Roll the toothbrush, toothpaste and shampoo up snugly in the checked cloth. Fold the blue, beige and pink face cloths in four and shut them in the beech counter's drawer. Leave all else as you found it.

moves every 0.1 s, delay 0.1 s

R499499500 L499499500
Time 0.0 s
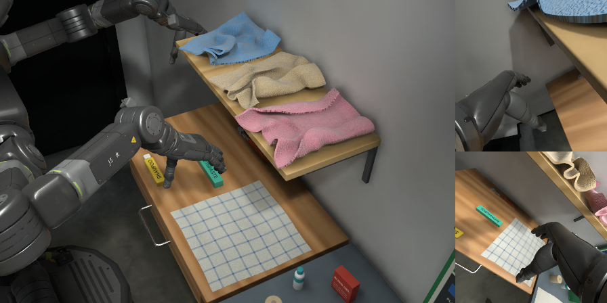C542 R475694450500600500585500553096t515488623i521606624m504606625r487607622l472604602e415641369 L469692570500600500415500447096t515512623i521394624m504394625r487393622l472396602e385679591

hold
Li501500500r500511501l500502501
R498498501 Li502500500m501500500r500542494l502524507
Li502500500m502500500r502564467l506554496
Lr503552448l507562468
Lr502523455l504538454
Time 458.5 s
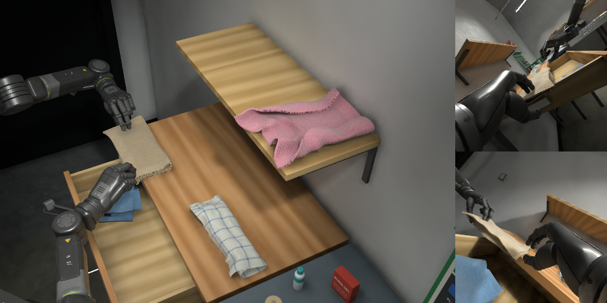C542 R429737487541560568531420551020t515530624i524564625m506564625r490540566l478539560e420722364 L415746553536574444461567563046t515484624i523423625m506423625r490460566l479461560e343707542

hold
Lt500499500i501501500m501502500
L499498498t500495500i501505500m501506500
L499497497
L500496497t500495500i500505500m500506500
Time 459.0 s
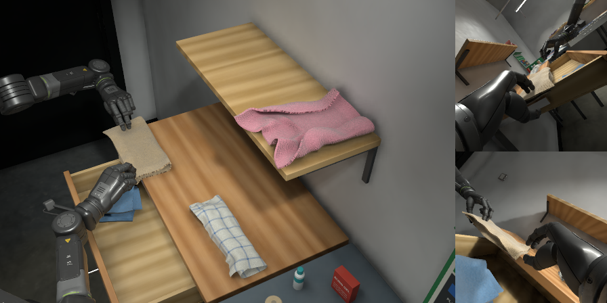C542 R429737487541560568531420551020t515530624i524564625m506564625r490540566l478539560e420722364 L415746553536574444461567563044t515482624i524424625m506424626r490460566l479461560e343707542

L500496496t500496500i500505500m500506500
L501495496t500496500i500505500m500506499
L501495496t500496500i500505500m500506499
L501495497t500496500i500505500m500506500
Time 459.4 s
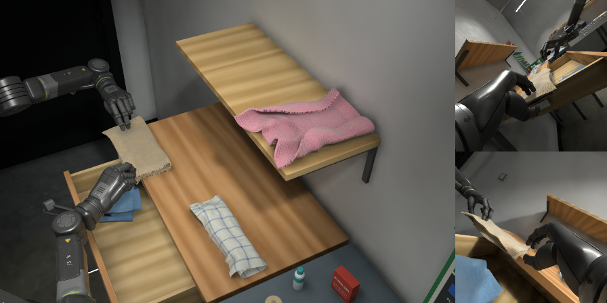C542 R429737487541560568531420551020t515530624i524564625m506564625r490540566l478539560e420722364 L415745552536574444461567563032t515477624i524430625m507430626r490460566l479461560e340709543

L500496497t500496500i500505500m500505500
L500495497t500496500i500505500m500505500
L500495496500500501500t500495500i500505500m500506500
L501495496t500495500i500506500m500506500
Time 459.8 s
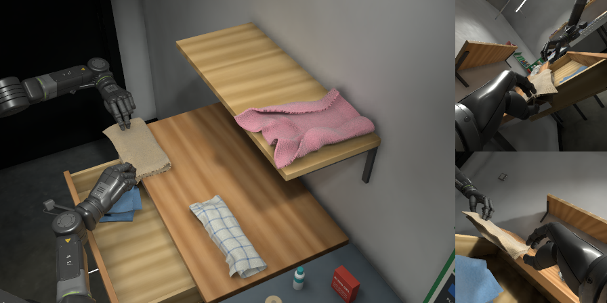C542 R429737487541560568531420551020t515530624i524564625m506564625r490540566l478539560e420722364 L415744552536574444461567563022t515473625i524435626m507436626r490460566l479461560e339710543

L501496496t500495500i500506500m500506499
L501496497t500494500i500506500m500507499
L500496498t500493500i500506500m500507499
Lt500493499i500506499m500507499
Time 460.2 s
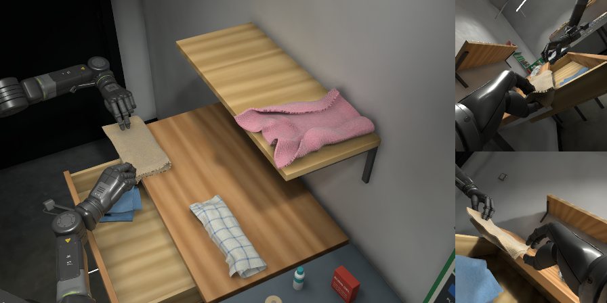C542 R429737487541560568531420551020t515530624i524564625m506564625r490540566l478539560e420722364 L416742551535575444460567563012t515469625i524442626m507441626r490460566l479461560e338710544

Lt500492499i499507499m499507499
L499499498i499507499m499507499
Lt499496499m499502499
Lt500493498m500504498
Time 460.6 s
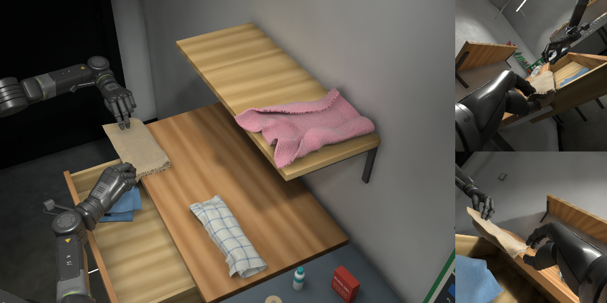C542 R429737487541560568531420551020t515530624i524564625m506564625r490540566l478539560e420722364 L416742550536575444460567563006t515467626i524447626m506446627r490460566l479461560e338710544

Lt500484495i498506497m500508496r500500499l500499499
Lt502476492i497509496m499511495r500500497l500500497
Lt502471489i496512495m498514493l501500497
Lr500500497l501500497
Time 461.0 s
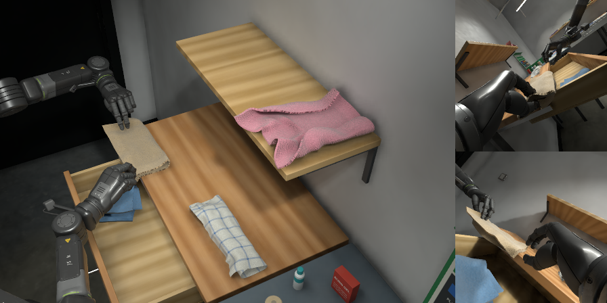C542 R429737487541560568531420551020t515530624i524564625m506564625r490540566l478539560e420722364 L416742550536575444460567563005t515467626i524448626m507446626r490460565l479461559e337711544

Li497512495r500500497l501499497
hold
Lm502512494r500500497l500500498
Rt500497500i500503500m500503500 Lr500500497l500500498
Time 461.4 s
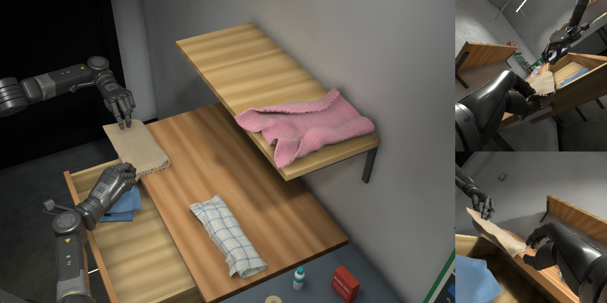C542 R429737487541560568531420551020t515530624i524564625m506564625r490540566l478539560e420722364 L416742550536574444460567563003t514466625i523449626m503448626r490460561l479460555e337710544

Rt500491500i500509500m500509500 L500497498l500500498
Rt500486500i500514500m500514500 L500494497502500501500r500499498l500499498
R498498499500501500500t500483500i500517500m500517500 L500489497504500502500
R498498498 L501484496505500502500r500499499l500499499
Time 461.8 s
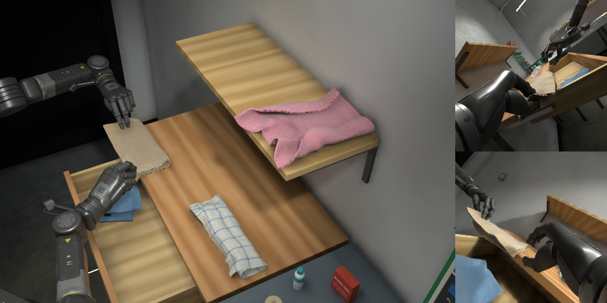C542 R429737487541560568531420551035t515522625i524572625m506572625r490540566l478539560e420722364 L416741550535575444460566564003t515466625i524449626m506448626r490460558l479460553e336711544

R497498498500502501500 L502480494506499502500r499499499l500499499
R498498498499502501500t500497500 L502479493507499503500
R497498498499502500500 L503479493507500504500r499499499l500499499
R498498498499502500500 L504481493507500504500r500499499
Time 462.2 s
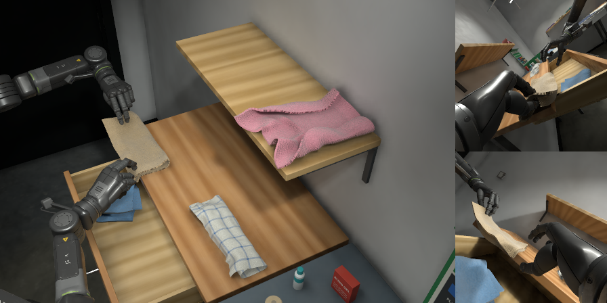C542 R428737486542561567533421551059t515510625i524584625m506584625r490540566l478539560e419722365 L417734549532581452457558569003t515466625i524449626m506448626r490459557l478459551e332710547

R497499498500502501500 L504483492508500504500
R497498499500502500500 L503484491508500504500r500499499
R497498498500502500500 L504485489508500503500
R497497498499502501500 L505486488508500503500
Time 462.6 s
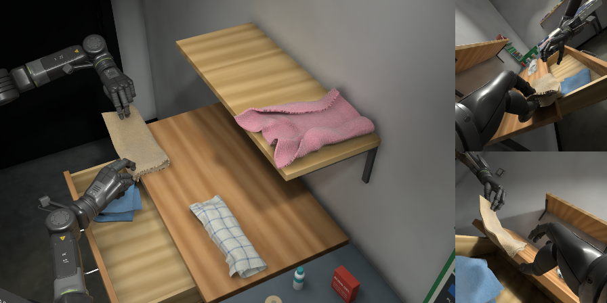C542 R427736486544562565535421551060t515509625i524584625m506584625r490540566l478539560e419723366 L418728546527588461454547575003t515466625i524449626m506448626r490458556l478458551e331706549

R497498498499502501500 L506488488508500504500r500499500
R497498499500502500500 L506489488508500504500
R498498498500502500500 L505491488508500504500
R498497498500502500500 L505491488508500503500
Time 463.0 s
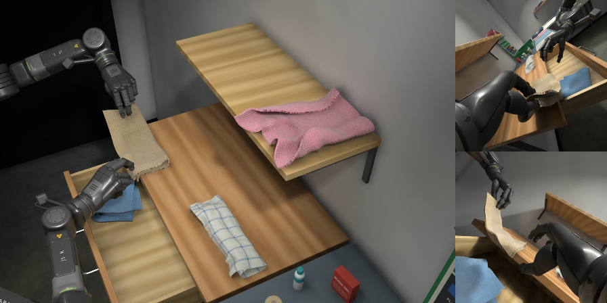C542 R426736486546563563537422550060t515509625i524584625m506584625r490540566l478539560e419724367 L421723542522593472451535580003t515466626i523449625m506448626r490457556l478458551e332703550

R497497498499502501500 L505492488508500503500
R497498499499502501500 L506492488508500504500
R498498499 L506493488508500504500
R497498498500502500500 L506493487508500504500
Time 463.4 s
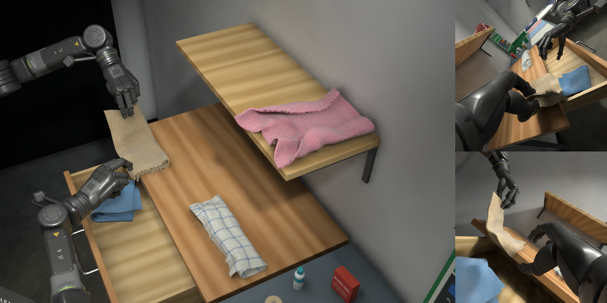C542 R425735485547564561539423550060t515509625i524584625m506584625r490540566l478539560e419724368 L423721538517597483450523583003t515466626i523449625m506448626r490457556l478458551e334699550

R497498498500502500500 L506495487508500504500
R497498498499502500500 L506496488508500504500
R497498498499502501500 L506497488508500504500
R497498499500502501500 L505498488508500504500
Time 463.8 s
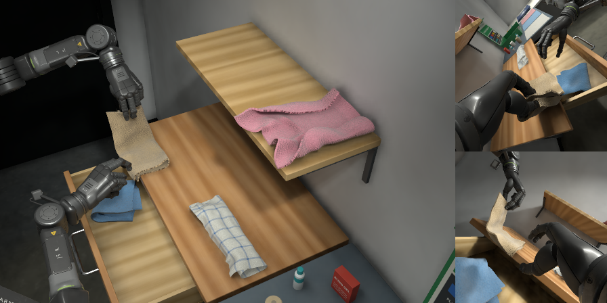C542 R424735485548564559541423549060t515509625i524584625m506584625r490540566l478539560e418725369 L426719533511599495449510585003t515466626i523450625m506449626r490457556l478458551e339696549

R497498499500502500500 L505498488508500504500
R497498498499502500500 L505499488508500504500
R497498498499502501500 L505499489508500504500
R498498499500502501500 L505500488508500504500
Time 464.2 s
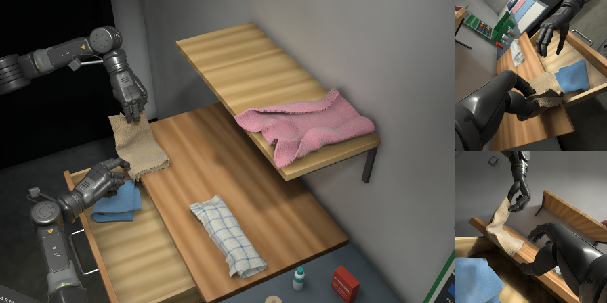C542 R423735485550565557543424549060t515509625i524584625m506584625r490540566l478539560e418726371 L428719529504600507448497586002t515467626i523450625m506449625r490457556l478458551e343693547

R498498499500502500500 L506499488508500503500
R497498498499502500500e501499504 L505499488508500503500
R497498498499502500500e501499505 L505499489508500504500
R497498499500502500500e500500504 L505500488508500504500
